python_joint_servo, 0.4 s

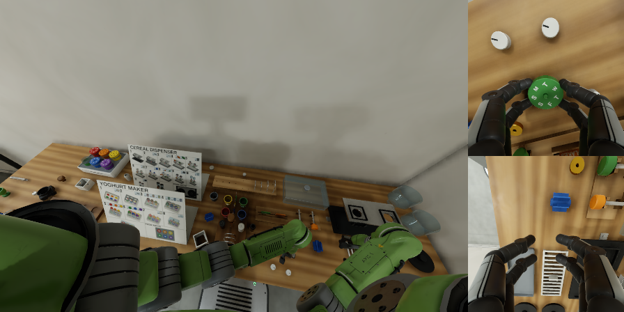R joints 50 -34 62 73 137 125 81, 288 -443 118, 0 1 -100, 100 8 0, 32, tips 18 -24 147, 18 24 147, -18 24 147, -18 -23 146. L joints -62 7 26 51 149 101 99, 290 -192 15, 0 0 -100, 37 93 0, 40, tips 19 27 146, 18 -29 146, -18 -29 146, -18 28 146. Torso joints 817. Base. Camera 108 10 880, 63 10 -77, 16 -99 0
right.servo_j([0.874, -0.601, 1.077, 1.274, 2.384, 2.180, 1.420])
right.gripper.move(0.032)
right.move_thumb(0.018, -0.024, 0.147)
right.move_index(0.018, 0.024, 0.147)
right.move_middle(-0.018, 0.024, 0.147)
right.move_ring(-0.018, -0.023, 0.146)
left.servo_j([-1.077, 0.118, 0.457, 0.889, 2.596, 1.765, 1.727])
left.gripper.move(0.040)
left.move_thumb(0.019, 0.027, 0.146)
left.move_index(0.018, -0.029, 0.146)
left.move_middle(-0.018, -0.029, 0.146)
left.move_ring(-0.018, 0.028, 0.146)
torso.move(0.817)
base.move(0.000, 0.000, 0.000)

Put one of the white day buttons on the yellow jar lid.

right.servo_j([0.873, -0.602, 1.077, 1.275, 2.384, 2.180, 1.420])
right.move_middle(-0.018, 0.024, 0.146)
right.move_ring(-0.018, -0.024, 0.146)
left.servo_j([-1.050, 0.027, 0.572, 0.978, 2.523, 1.919, 1.639])
left.gripper.move(0.024)
left.move_thumb(0.018, -0.005, 0.132)
left.move_index(0.018, 0.016, 0.124)
left.move_middle(-0.018, 0.016, 0.124)
left.move_ring(-0.018, -0.014, 0.125)
